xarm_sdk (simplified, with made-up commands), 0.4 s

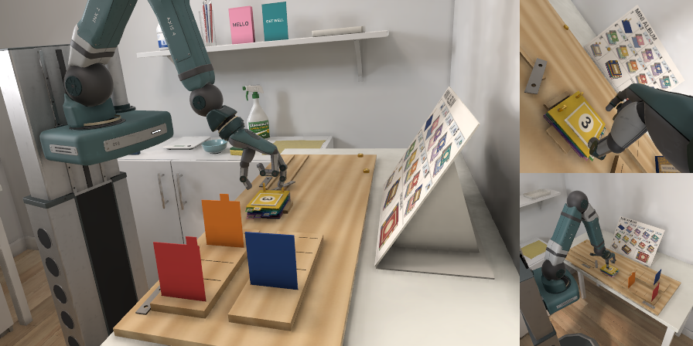R 491 105 88, 7 -10 -99, 93 37 3, 40, tips 15 9 122, 15 85 122, 6 43 73. Base. Camera 992 -650 414, -53 79 -31, 84 53 -9
arm.set_servo_cartesian([490.5, 104.7, 88.0, 178.3, 7.0, 111.3])
arm.set_gripper_position(355)
arm.move_thumb(15.5, 9.2, 121.6)
arm.move_index(15.1, 84.9, 122.4)
arm.move_middle(6.3, 43.5, 73.1)
base.move(0.0, 0.0, 0.0)

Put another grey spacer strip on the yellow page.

arm.set_servo_cartesian([472.0, 166.8, 83.8, 175.1, 14.2, 126.8])
arm.set_gripper_position(338)
arm.move_thumb(15.6, 11.0, 118.2)
arm.move_index(15.6, 82.9, 118.5)
arm.move_middle(6.2, 43.5, 73.4)
